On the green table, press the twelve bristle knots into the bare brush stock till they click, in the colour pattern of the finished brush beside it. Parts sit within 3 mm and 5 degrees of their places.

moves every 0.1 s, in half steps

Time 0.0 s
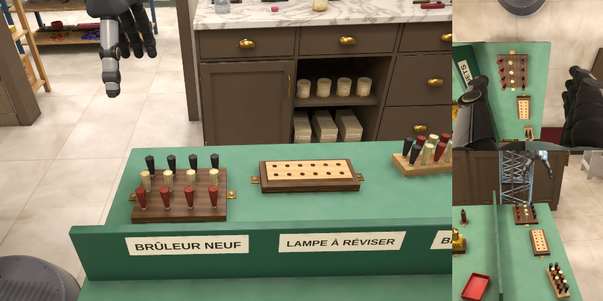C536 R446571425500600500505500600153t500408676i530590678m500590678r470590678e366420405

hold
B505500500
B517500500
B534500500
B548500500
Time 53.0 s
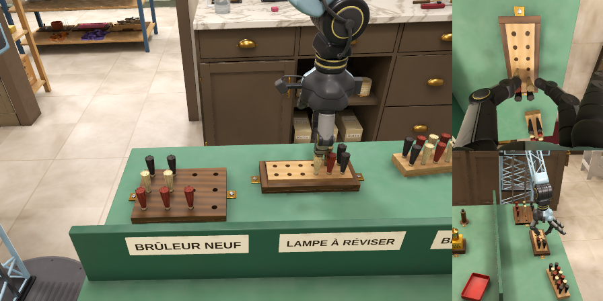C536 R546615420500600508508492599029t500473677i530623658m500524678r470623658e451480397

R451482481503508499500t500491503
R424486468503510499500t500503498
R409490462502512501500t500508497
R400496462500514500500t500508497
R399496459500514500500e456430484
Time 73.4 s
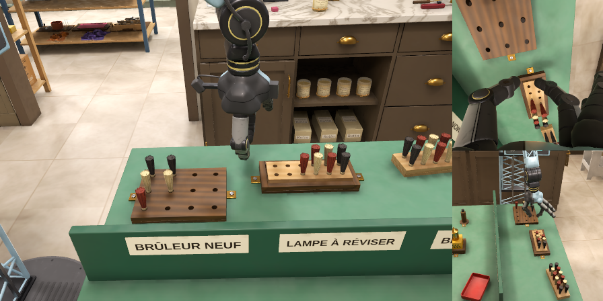C536 R503612413503600509524491597027t500473676i530625657m500524678r470624657e433450393

R392504480499514502500
R391506482499514502500
R392508480501514503500
R393510478502514501500
R396512480500514500500
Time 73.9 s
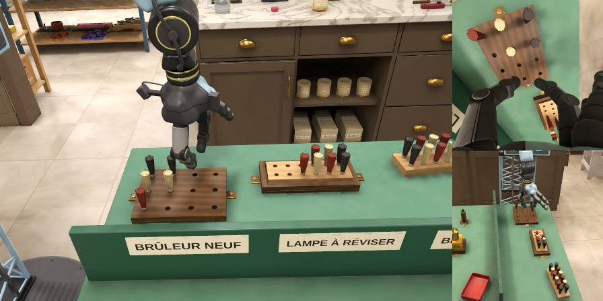C536 R476614408504600508536491593027t500473676i530625657m500524678r470624657e424440391

R415516484499510502500
R439520491499508502500
R471530495
R489540496
R500540500
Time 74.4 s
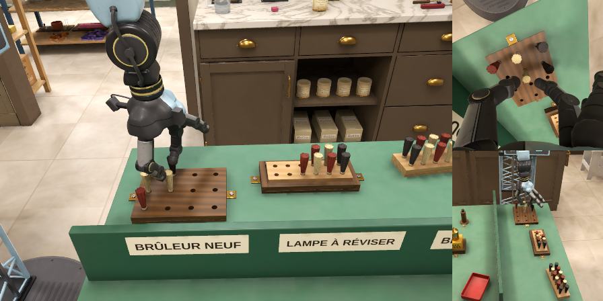C536 R462620405504600508542491590027t500473676i530625657m500524678r470624657e425441391

R502530501
R500514500
hold
hold
hold
Rt500504500m500496500
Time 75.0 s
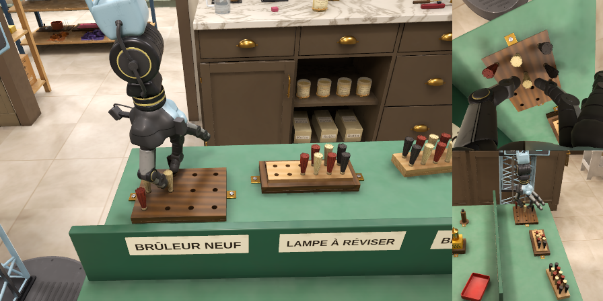C536 R462624405504600508542491590027t500473676i530625657m500524678r470624657e428444391

Rt500506500m500495500
Rm500495500
Rt500501500m500499500
Rt500503499i500497503m500495499r500497503
Rt500504499i500494505r500494505
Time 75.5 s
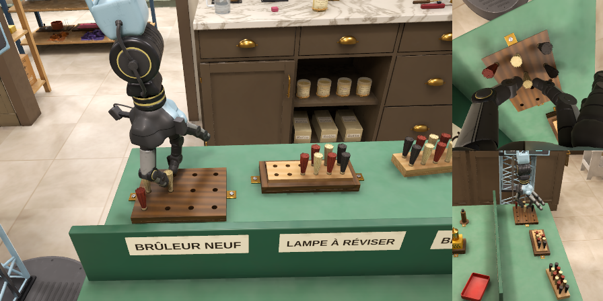C536 R462624405504600508542491590017t500478676i530623658m500518678r470623658e428444391

R500490500i500493506r500493506
R500474500i500492506m500496499r500492506
R514460503500502500500i500492506r500492506
R536458509500506500500
R566464514500510500500i500496503r500496503
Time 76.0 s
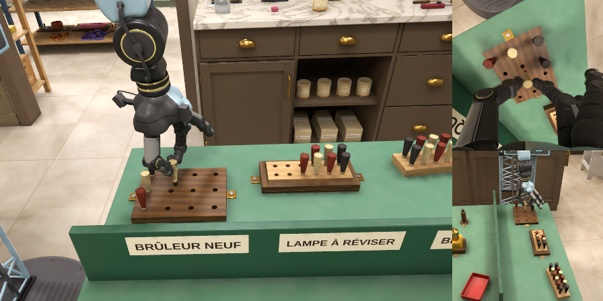C536 R465617406504600508543491590015t500479676i530613666m500518678r470613666e424440392

R586472519500512500500
R601476520500514500500e517512535
R606480521498514499500e522518538
R606482523499514497500e526522535
R605484522499514497500
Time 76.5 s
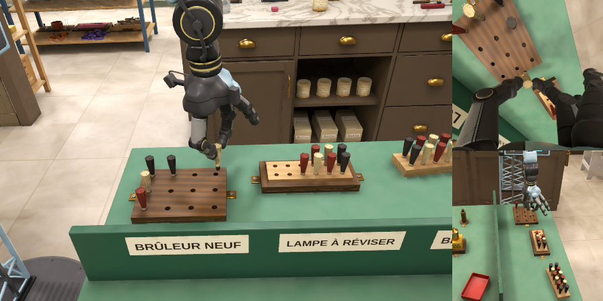C536 R492611412505600507554492584015t500479676i530611667m500518678r470611668e427443399

R605486522499514497500
R605488522499512497500
R604490524499512497500
R605490522499514497500
R606494523499514497500
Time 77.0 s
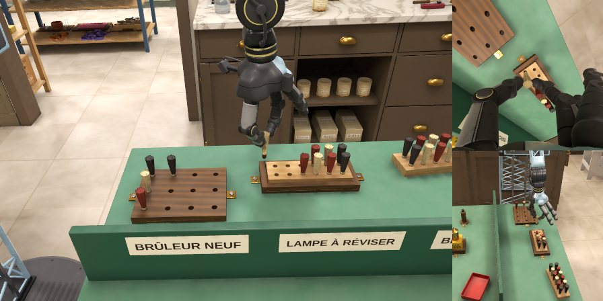C536 R518608418507600505564492577015t500479676i530611667m500518678r470611668e436452406

R607496522499514497500
R595498519499512497500
R574500516499510497500
R546506512499506497500
R520514505
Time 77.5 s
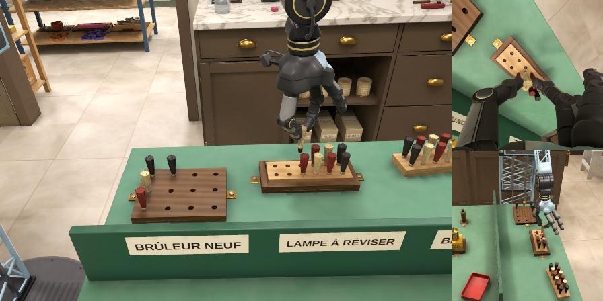C536 R537609422508600504570492571015t500479676i530611667m500518678r470611668e443464412

R505516498
R499514497
hold
hold
R498500499
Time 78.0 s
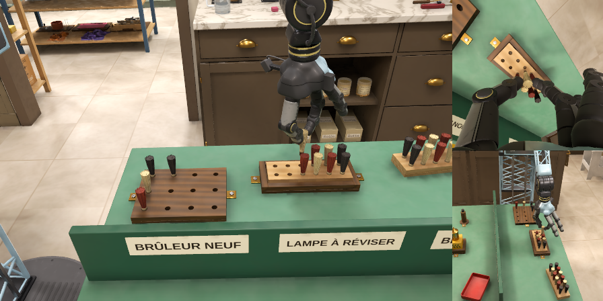C536 R537611422509600504570491571015t500479676i530611667m500518678r470611668e445465412

hold
hold
R502520501
R502538501
R502546501
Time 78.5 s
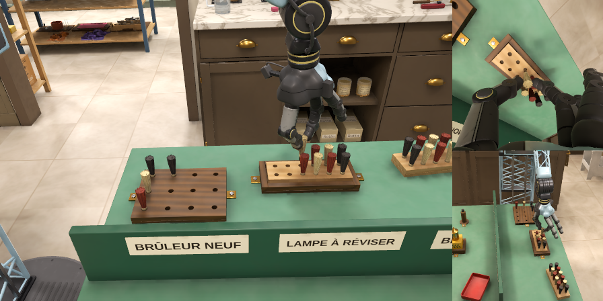C536 R537616422508600504570491571015t500479676i530611667m500518678r470611668e446468412

R500532500
R500522500
R500516500
R500512500
hold
